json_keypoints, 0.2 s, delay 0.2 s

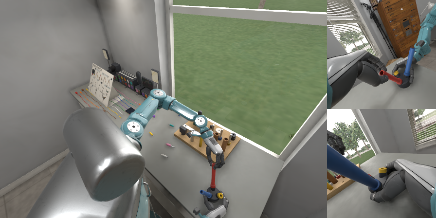R 459 156 17, -3 93 -36, 100 4 0, 61, tips 15 8 124, 24 83 125, 7 84 125. L 454 244 146, 1 -47 -88, -65 67 -36, 10, tips 15 -34 124, 24 -59 125, 6 -59 125. Base. Camera 286 -167 863, -11 75 -65, 99 9 -6
{"right": {"points": [462.5, 44.6, 60.7, 418.3, 154.9, 17.0, 498.9, 157.7, 17.2], "thumb": [15.1, 8.0, 124.4], "index": [24.1, 83.1, 125.4], "middle": [6.6, 84.2, 125.2]}, "left": {"points": [453.0, 300.5, 251.8, 444.6, 254.3, 140.4, 464.0, 234.2, 151.2], "thumb": [15.2, -34.2, 123.8], "index": [23.9, -59.0, 125.0], "middle": [5.9, -59.4, 124.9]}, "base": [0.0, 0.0, 0.000]}

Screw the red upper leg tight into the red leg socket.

{"right": {"points": [462.5, 44.8, 60.7, 425.6, 155.3, 16.9, 491.4, 157.7, 17.1], "thumb": [16.2, 32.1, 121.4], "index": [22.7, 72.1, 124.5], "middle": [5.7, 72.1, 122.4]}, "left": {"points": [452.5, 300.2, 250.7, 454.6, 252.9, 139.9, 453.1, 235.3, 149.3], "thumb": [15.2, -38.9, 123.0], "index": [22.9, -56.0, 124.4], "middle": [6.4, -57.4, 124.1]}}
